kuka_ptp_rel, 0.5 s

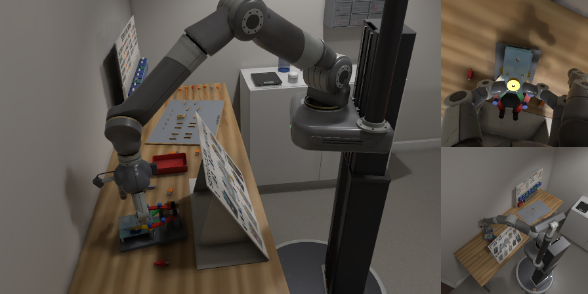R joints -43 52 -12 81 -1 57 70, 584 377 938, -1 3 -100, 50 -86 -3, 28, tips 0 -27 158, 30 110 168, 0 24 160, -30 113 166. Torso joints 850. Base. Camera 222 1142 1611, 14 -86 -50, -99 -14 -4

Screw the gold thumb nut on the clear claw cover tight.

PTP_REL {A1 8.26, A2 0.55, A3 13.57, A4 -2.05, A5 -16.26, A6 1.89, A7 -52.50}
GRIP(27.2)
SET_index({index_x 0.0, index_y 8.9, index_z -7.5})
SET_ring({ring_x 0.0, ring_y 8.3, ring_z -7.0})
